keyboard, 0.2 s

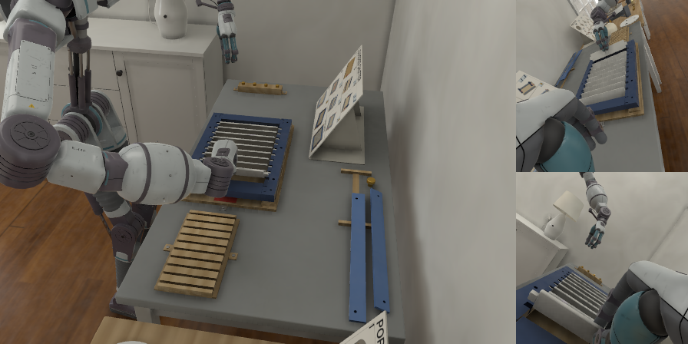R -89 843 1172, 10 84 53, 13 -53 83, 0, tips 20 48 153, 28 68 155, 6 68 154. L -121 743 1804, 1 100 0, -31 0 95, 50, tips 22 -23 153, 29 -93 155, 6 -93 154. Base. Camera 1736, 0 59 81, 100 0 0

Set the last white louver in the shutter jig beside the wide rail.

R> d1 f1 i1
